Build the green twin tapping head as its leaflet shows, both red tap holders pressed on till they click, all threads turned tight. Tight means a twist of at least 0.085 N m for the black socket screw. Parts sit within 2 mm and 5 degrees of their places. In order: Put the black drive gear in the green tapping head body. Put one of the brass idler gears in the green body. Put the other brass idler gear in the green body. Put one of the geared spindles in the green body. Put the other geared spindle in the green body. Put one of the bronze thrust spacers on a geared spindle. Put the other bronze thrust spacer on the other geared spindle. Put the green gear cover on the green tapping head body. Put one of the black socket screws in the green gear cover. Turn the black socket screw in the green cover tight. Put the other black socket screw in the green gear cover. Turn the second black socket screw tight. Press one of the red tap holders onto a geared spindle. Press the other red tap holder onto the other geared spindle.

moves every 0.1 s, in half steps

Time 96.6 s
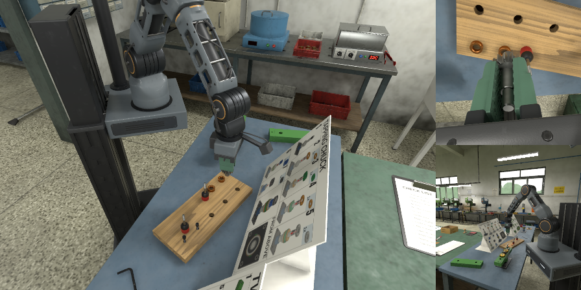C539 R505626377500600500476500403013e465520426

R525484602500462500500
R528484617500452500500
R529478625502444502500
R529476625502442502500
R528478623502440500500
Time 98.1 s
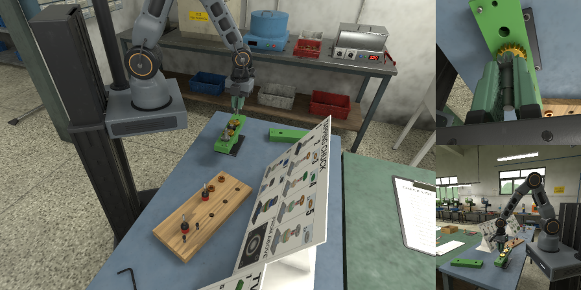C539 R517630463500600499591500458013e468511464

R500540514502486500500
R501524506
R500508500500498500500
hold
R500498500
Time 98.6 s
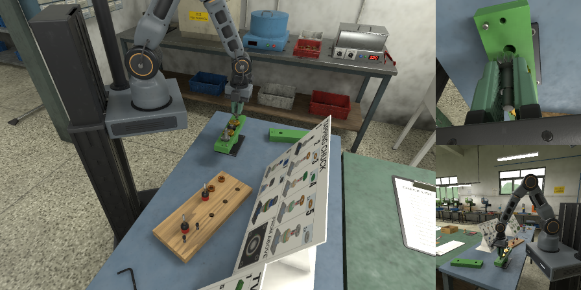C539 R517636465500600500593500464013e473514464

hold
R502502500
R502508500500498500500
R502510500
R500510500
R500510500
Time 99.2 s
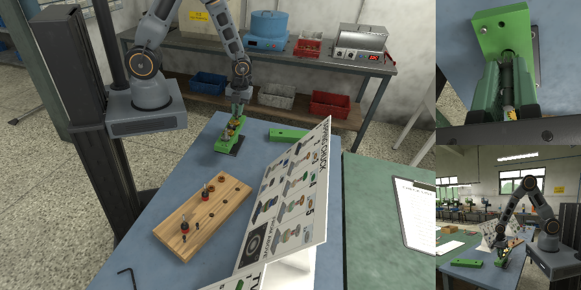C539 R518638465500600500594500465013e474515464

R500510500
R500510500
R500510500
R500510500
R500510500
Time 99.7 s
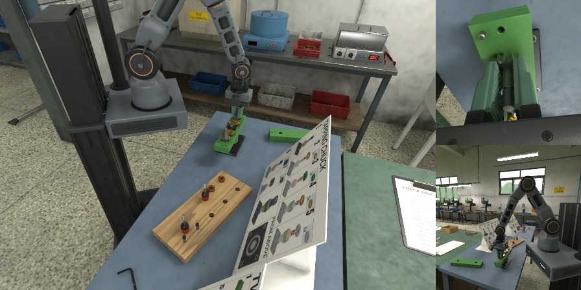C539 R518641465500600500594500465013e477517465

R500510500
R500510500
R500506500
R500502500
hold
hold
R500502500500500500511
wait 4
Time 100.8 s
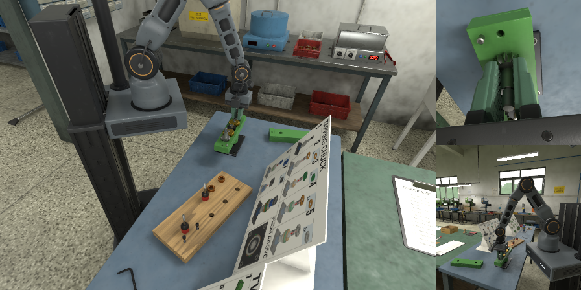C539 R518643465500600500594500465013e478518465

hold
hold
hold
hold
hold
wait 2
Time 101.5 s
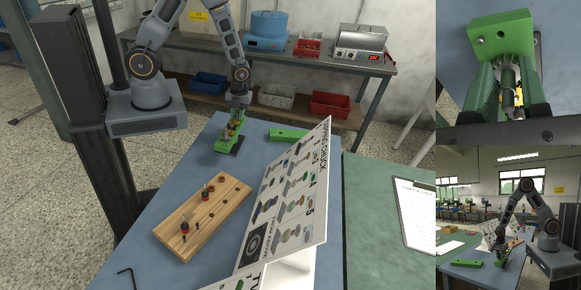C539 R518643465500600500594500465024e479518465

R500488500
R500474500
R500452500
R498436498
R494438487500502500500
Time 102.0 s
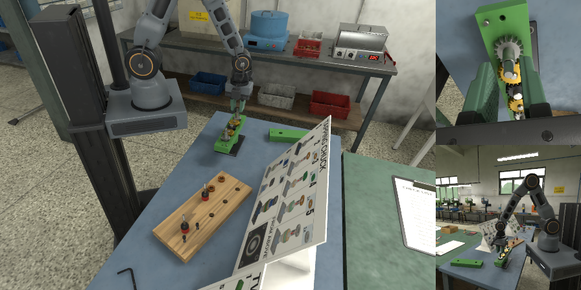C539 R517632465500600500594500465024e471513464

R488450471500504500518
R481458448500512500500
R472462427500522500500
R465470404500532500500
R461478388498540500500
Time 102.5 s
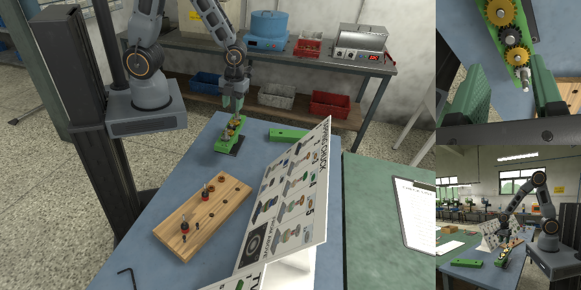C539 R510621446501600500585500447042e457507459

R460488378498544502500
R459500374498546502500
R463518376498550500500
R470536377498550500500
R477554384498548500500
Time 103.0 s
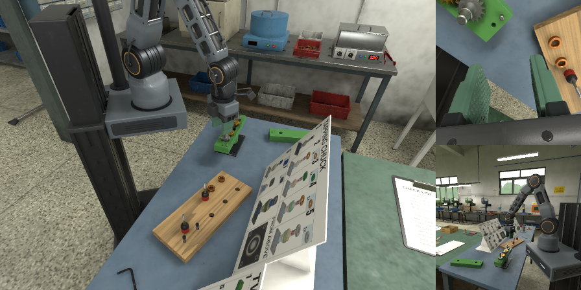C539 R500625414500600500554500416042e457509448

R484570397498546500500
R491576414498540500500
R495578432498534500500
R500574452498528500500
R502568466498522500500
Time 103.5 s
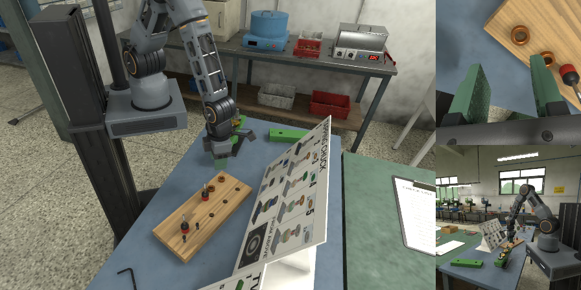C539 R498645395500600500525500403042e468521428

R503556477498516500500
R502544488498510500500
R499524496500506500500
hold
R500500500
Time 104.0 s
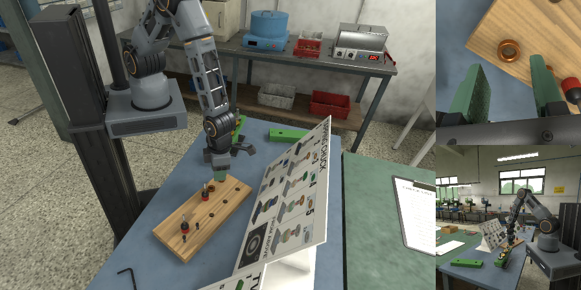C539 R498652393500600500518500402042e472527422

hold
R502502500
R508508501
R516514500
R514522498
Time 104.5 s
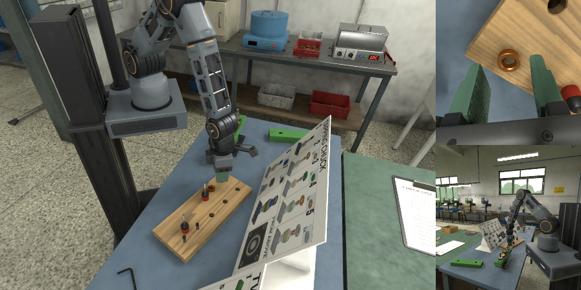C539 R501654393500600500518500402042e474529422

R506526499
R502524500
R500518500
R500510500
hold
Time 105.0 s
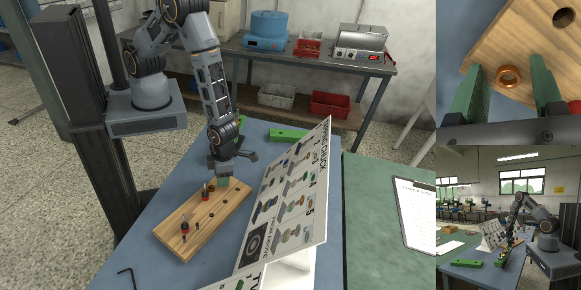C539 R501659393500600500518500402042e476533419

hold
R500500500500500500460
R500500500500500500460
R500500500500500500460
hold
R500500500500500500460
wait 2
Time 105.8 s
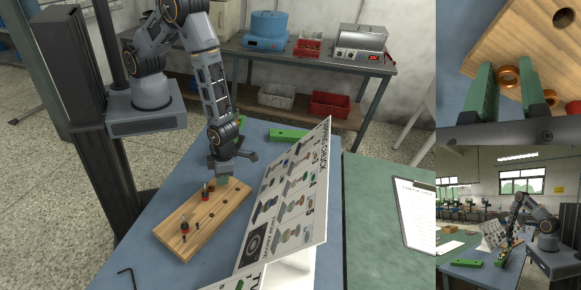C539 R501659393500600500518500402023e476533419

hold
R500498500
R500488500
R500476500
R500466500
R500464500
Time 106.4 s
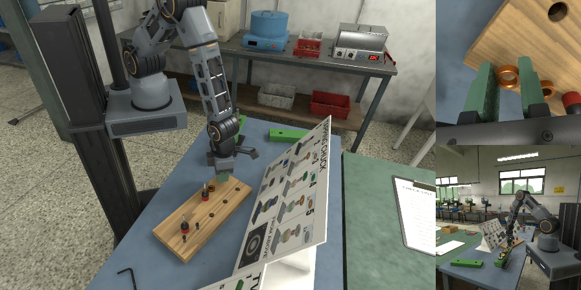C539 R501655393500600500518500402023e475530421

R500476502
hold
hold
hold
R499476504500496500500
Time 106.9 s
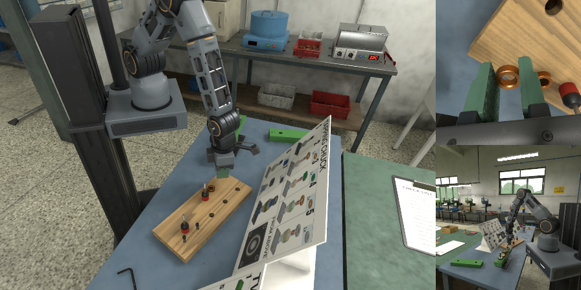C539 R501652393500600500519500402023e473528423

R498452512500490500500
R498440533500476500500
R499442551500462500500
R503444566500450500500
R504448574502442500500
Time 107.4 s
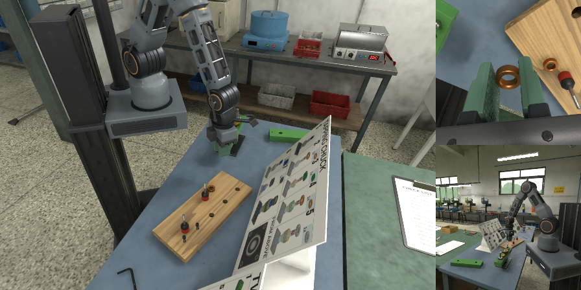C539 R501636405500600499549499413023e466517435

R506452574502440502500
R509456571500440500500
R511462569500444500500
R509470567502450500500
R508484563502458502500
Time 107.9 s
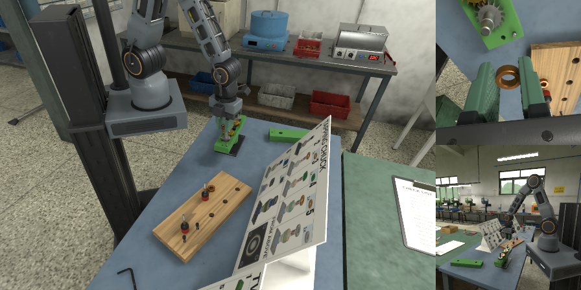C539 R504626424500600499585500448023e459509449

R509500555502466500500
R507518537500472500500
R505528520500478500500
R501522508
hold
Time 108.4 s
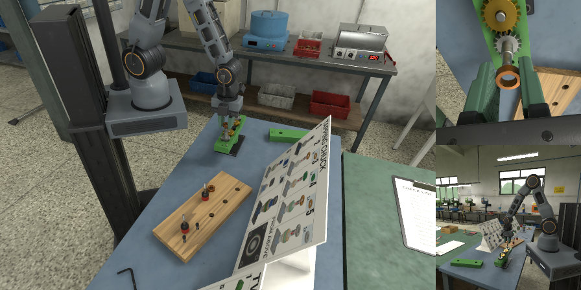C539 R505630431500600500594500465023e462510451

hold
hold
hold
R500504500
R500510502
R500512502
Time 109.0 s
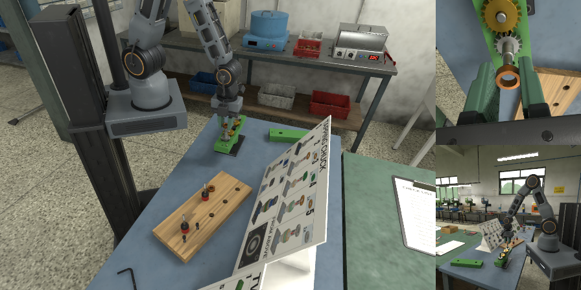C539 R505631431500600500594500465023e463510450

R500510502
R500510500
R500510500
R500510500
R500510500
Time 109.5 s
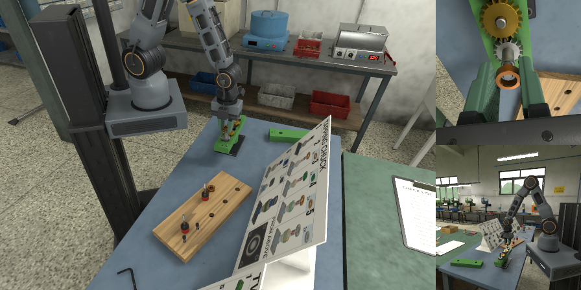C539 R505634431500600500594500465023e465511449

R500510500
R500510500
R500510500
R500510500
R500510500
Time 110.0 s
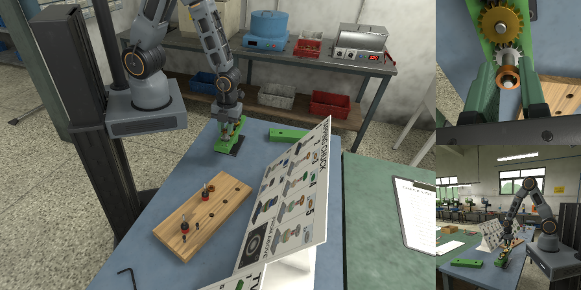C539 R505637431500600500594500465023e468513448

R500510500
R500510500
R500510500
R500510500
R500510500
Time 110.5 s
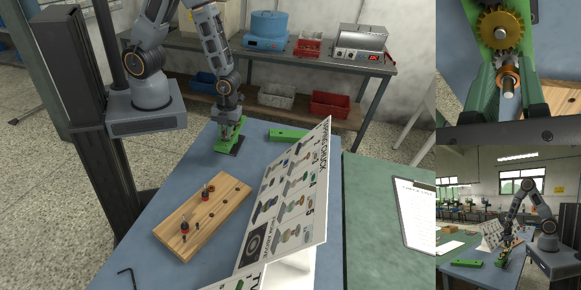C539 R505640431500600500594500465023e470514447

R500510500
R500510500
R500510500
R500510500
R500508500
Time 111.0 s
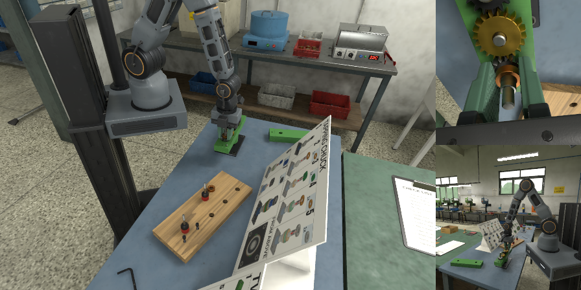C539 R505642431500600500594500465023e472516446

hold
hold
R500500500500498500511
hold
hold
